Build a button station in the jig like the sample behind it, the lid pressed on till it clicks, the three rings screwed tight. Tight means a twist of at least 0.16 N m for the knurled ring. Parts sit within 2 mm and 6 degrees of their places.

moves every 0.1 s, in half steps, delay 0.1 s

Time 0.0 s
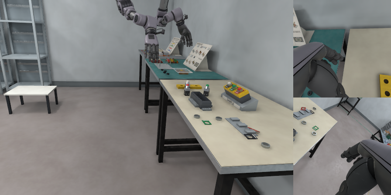C520 R518545538500600500512500401096t515488623i526605624m505606625r484606622l460602603e469472627 L582528639497592460424472442096t515512623i526395624m505394625r484394622l460398603e536488719

hold
B500499501
B501497505
B501495510
B502493515
B503490521
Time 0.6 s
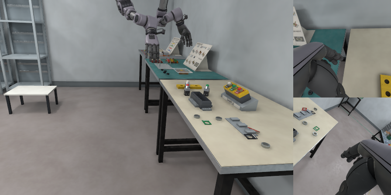C520 R519545538500600500513500401096t515488623i526605624m505606625r484606622l460602603e469472626 L582528640497592460425472441096t515512623i526395624m505394625r484394622l460398603e534488719

B504487526
B505484531
B505481535
B506479539
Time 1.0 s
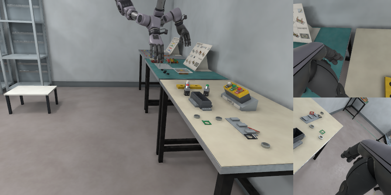C520 R527545539500600500522500402096t515488623i526605624m505606625r484606622l460602603e469472621 L580528645501592460430472434096t515512623i526395624m505394625r484394622l460398603e524488721

B507477544
B507476548
B508473553
B509471557
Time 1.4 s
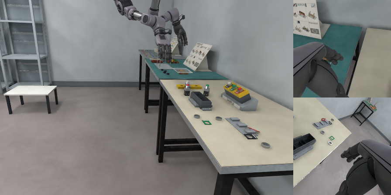C520 R536545540500600500533500406096t515488623i526605624m505606625r484606622l460602603e469472616 L577528652505592460438472427096t515512623i526395624m505394625r484394622l460398603e514488721

B510469561
B511467565
B511465568
B512464571
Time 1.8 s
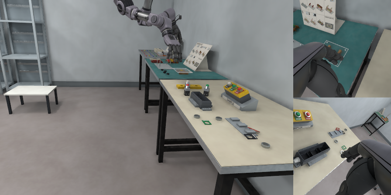C520 R550545545500600500549500413096t515488623i526605624m505606625r484606622l460602603e470472607 L570528663512592462452472417096t515512623i526395624m505394625r484394622l460398603e496488719

B512463573
B513462576
B513459580
B514458582
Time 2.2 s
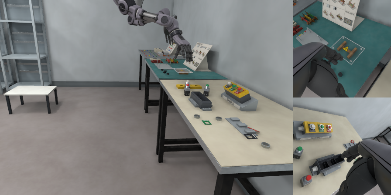C520 R565545554500600500567500426096t515488623i526605624m505606625r484606622l460602603e474472598 L559528673520592465472472408096t515512623i526395624m505394625r484394622l460398603e475488712

B514459581
B515458584
B515456587
B515456586
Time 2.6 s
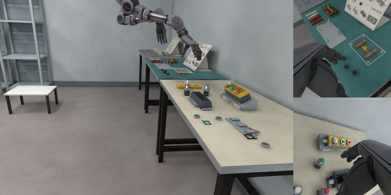C520 R581545570500600500585500447096t515488623i526605624m505606625r484606622l460602603e483472585 L542528683529591472498471404096t515512623i526395624m505394625r484394622l460398603e448488694

B515456587
B515456588
B515456587
B515456588
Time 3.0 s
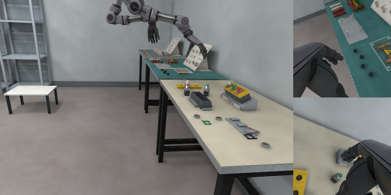C520 R592545588500600500596500471096t515488623i526605624m505606625r484606622l460602603e493472578 L525528687535591481523471407096t515512623i526395624m505394625r484394622l460398603e431488674

B515456587
B515456587
B514457584
B514458583
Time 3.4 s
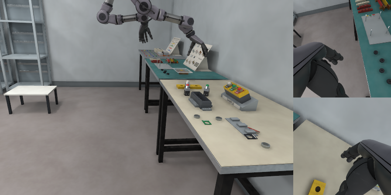C520 R597545609500600500600500497096t515488623i526605624m505606625r484606622l460602603e504472573 L507528687539591491546471416096t515512623i526395624m505394625r484394622l460398603e420488650

B514459581
B514459580
B513460578
B512463574
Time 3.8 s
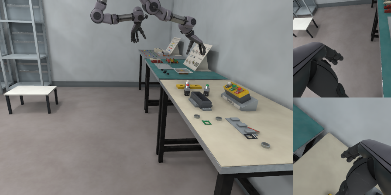C520 R598545628500600500598500521096t515488623i526605624m505606625r484606622l460602603e516472571 L491528682540591500565471430096t515512623i526395624m505394625r484394622l460398603e415488626

B512464573
B511465568
B511466566
B510469561
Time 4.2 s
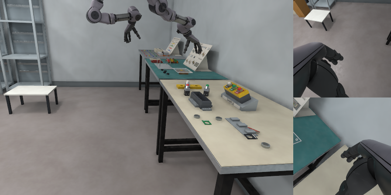C520 R594545645500600500591500541096t515488623i526605624m505606625r484606622l460602603e526472572 L478528675539591509579471445096t515512623i526395624m505394625r484394622l460398603e416488605

B510470559
B509472556
B508474550
B507477545
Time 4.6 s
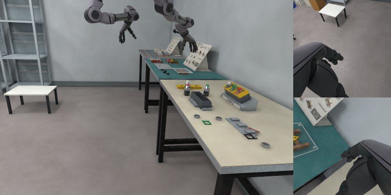C520 R588545658500600500583500556096t515488623i526605624m505606625r484606622l460602603e534472574 L469528668537591516587471460096t515512623i526395624m505394625r484394622l460398603e420488588

B506479542
B505481537
B504483533
B504485528
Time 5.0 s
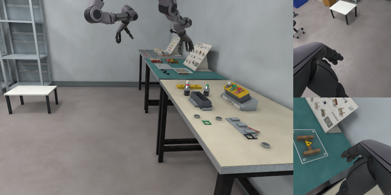C520 R584545666500600500576500565096t515488623i526605624m505606625r484606622l460602603e537472576 L464528663535592520591472469096t515512623i526395624m505394625r484394622l460398603e423488580

B503488522
B503491517
B502494512
B501497507
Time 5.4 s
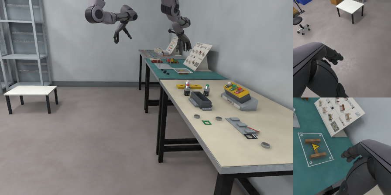C520 R580545670500600500571500570096t515488623i526605624m505606625r484606622l460602603e541472577 L461528659534592522593472476096t515512623i526395624m505394625r484394622l460398603e427488573

hold
hold
hold
hold
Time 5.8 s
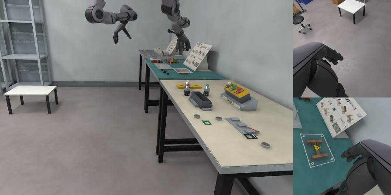C520 R580545671500600500570500571096t515488623i526605624m505606625r484606622l460602603e541472577 L461528658533592522593472477096t515512623i526395624m505394625r484394622l460398603e427488572

hold
R510500496502502496500
R528502492505506490500
R550504482512508481500
R570502472518510472500
R584498461522510464500
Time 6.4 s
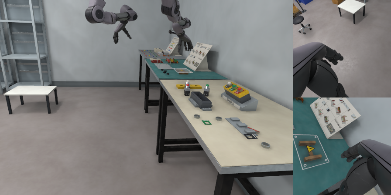C520 R588545669511599506573488568096t515488623i526605624m505606625r484606622l460602603e540476573 L461528658533592523593472477096t515512623i526395624m505394625r484394622l460398603e427488572

R592488451527508457500
R592476439532502449500
R580466428532492446500
R558458423531482445500
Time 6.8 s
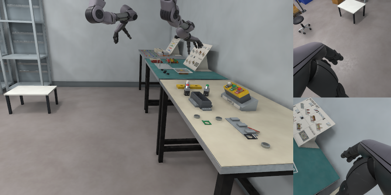C520 R606542660537590522568457560096t515488623i526605624m505606625r484606622l460602603e539483563 L461528658533592522593472477096t515512623i526395624m505394625r484394622l460398603e427488572

R530454417525468446500
R496458415517456452500e468538397
R467468410505448459500e463530396
R438484409492440469500
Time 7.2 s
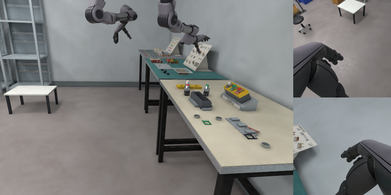C520 R613532642559562552526425561096t515488623i526606624m505606625r484606622l460602603e531493538 L461528658533592522593472477096t515512623i526395624m505394625r484394622l460398603e427488572

R421500401479436478500
R414518391468440487500
R415530384458446493500
R421534379452456499500
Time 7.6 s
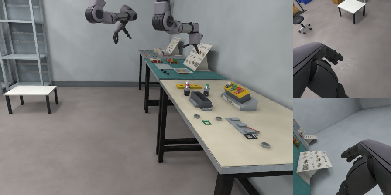C520 R598532623544563564489434574096t515488623i526605624m505606625r484606622l460602603e526495520 L461528658533592522593472477096t515512623i526395624m505394625r484394622l460398603e427488572

R431534376447464503500
R445528379448474504500
R460520395456482504500
R470512412462488503500
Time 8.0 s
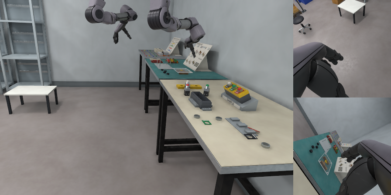C520 R582540594528586543465467588096t515488623i526605624m505606625r484606622l460602603e520492498 L461528658533592522593472477096t515512623i526395624m505394625r484394622l460398603e427488572

R479506433471492502500
R488504458481496503500
R495502482491500501500
R500500496
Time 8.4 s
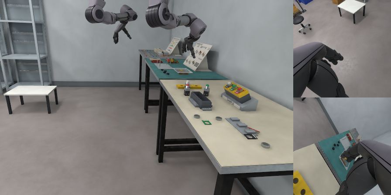C520 R578542581525593529461482590096t515488623i526605624m505606625r484606622l460602603e518490494 L461528658533592522593472477096t515512623i526395624m505394625r484394622l460398603e427488572

hold
hold
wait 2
R500506500e503506501 L500506500e500506500
R500518500e503520501 L500518500e500520500
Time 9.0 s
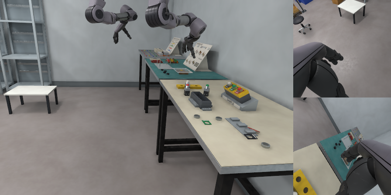C520 R578542581525593528462483591096t515488623i526606624m505606625r484606622l460602603e518490494 L461528658533592523593472477096t515512623i526395624m505394625r484394622l460398603e427489572

R500534500e502536499 L500534500e500534500
R500548500e501542502 L500548500e500542500
R500552500e501542502 L500552500e497542499
R500548500e501542502 L500548500e497540499
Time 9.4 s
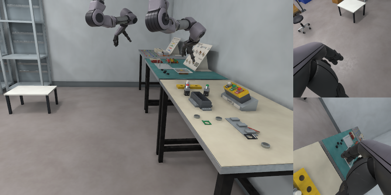C520 R578550581525593528461483591096t515488623i526606624m505606625r484606622l460602603e518499494 L461537658533592522593472477096t515512623i526395624m505394625r484394622l460398603e427497572

R500542500e501540502 L500542500e500540500
R500538500e500540500 L500538500e500540500
R500538500e500540500 L500536500e500540500
R499536498e502542499 L500536500e500542500
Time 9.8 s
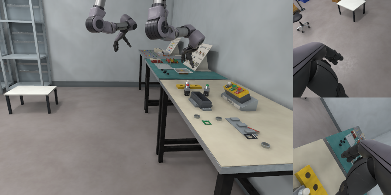C520 R578559581525593528462483591096t515488623i526605624m505606625r484606622l460602603e518507494 L461546658533592523593472477096t515512623i526395624m505394625r484394622l460398603e427505572

R500524500e501536497 L500524500e503538501
hold
hold
R500500500
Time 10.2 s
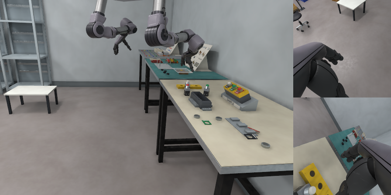C520 R578564581525593528462483591096t515488623i526605624m505606625r484606622l460602603e518512493 L461550658533592523593472477096t515512623i526395624m505394625r484394622l460398603e427510572

hold
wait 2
Rr500495501
Rr502472499l503485506
Rr505441477l510454501
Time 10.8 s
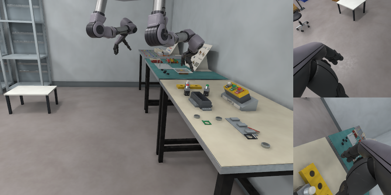C520 R578564581525593528462483591096t515488623i526606624m505606625r484605622l460602603e518512493 L461550658533592523593472477096t515512623i526395624m505394625r484394622l460398603e427510572

Rr504441451l513438477
Rr502466451l509454453
Rr500492468l503481459
hold
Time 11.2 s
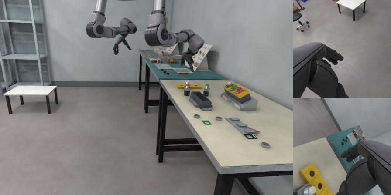C520 R578564581525593528462483591096t515488623i526606624m505606625r489540574l473536573e518512493 L461550658533592522593472477096t515512623i526395624m505394625r484394622l460398603e427510572

Rr500500495l500499494
R498500497t500503501i500498501m500497500l500500496
R491502486t500506501i499494501m500494500l500501497
R485508481499498498500t500509501i499491501m500491500
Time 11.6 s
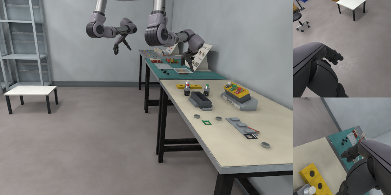C520 R578564580525593528462483591096t515489623i526604625m505605625r489540567l473537560e518511492 L461550658533592523593472477096t515512623i526395624m505394625r484394622l460398603e427510572

R487526482496494493500t500510500i499490500m500490500
R489540490493492488500t500510500i499490500m500489500
R492544495489488483500t500511500i499490500m500489500
R493540497489488483500t500511500i499490500m500489500
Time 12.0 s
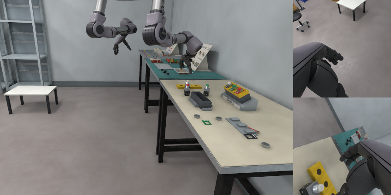C520 R575570577530592525456489589075t515502624i525591626m505592625r489540567l473538560e513511494 L461550658533592523593472477096t515512623i526395624m505394625r484394622l460398603e427510572

R496530498491492486500t500511500i499489500m500489500
R496520498495496492500t500511500i499489500m500489500
Ri500497500m500496500r500500499l500500499
R500502500t500498500i500499500l500499500
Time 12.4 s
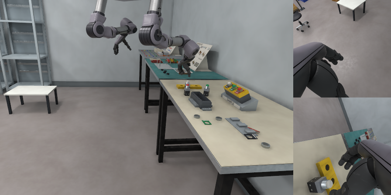C520 R574575576536591523451498587048t515515624i523578626m505578625r489540567l473538560e511512497 L461550658533592523593472477096t515512623i526395624m505394625r484394622l460398603e427510572

Rt500499500i500498500m500498500l500499500
Rt499500500i500499500m500499500l500500501
Rt501518497i499491498m500492498r500500499l500501499
Rt500502500i500499500m500498500r500500501l500501500
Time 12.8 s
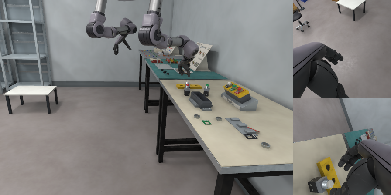C520 R575575576536591522451498587047t515515624i523577626m505577625r489540566l473537560e511512497 L461550658533592523593472477096t515512623i526395624m505394625r484394622l460398603e427510572

Rt500504500i500497500m500497500r500500501
Rt500494501i500503501m500502501
hold
hold
R508508505498500501500t500499500
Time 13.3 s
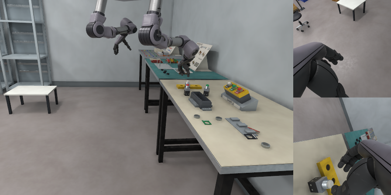C520 R575575576536590522451498587041t515519624i523575626m505575625r489540566l473538559e511512497 L461550658533592523593472477096t515512623i526395624m505394625r484394622l460398603e427510572

R517518508495500503500
R524528511493500504500
R525534513494500506500
R516538511
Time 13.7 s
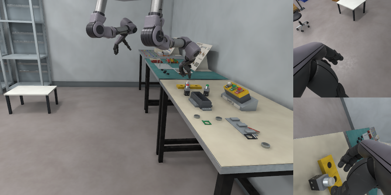C520 R578580578534592519451500587041t515519624i523575626m505575625r489540566l473538559e516514502 L461550658533592523593472477096t515512623i526395624m505394625r484394622l460398603e427510572

R509536506498500501500
R501532502
R501522502
R500512500
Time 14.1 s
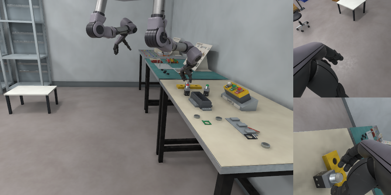C520 R580587579533593518451500587041t515519624i523575626m505575625r489540566l473538559e518515505 L461550658533592523593472477096t515512623i526395624m505394625r484394622l460398603e427510572

hold
hold
hold
Rt500503500i500496500m500497500
Rt500507500i499492500m500493500
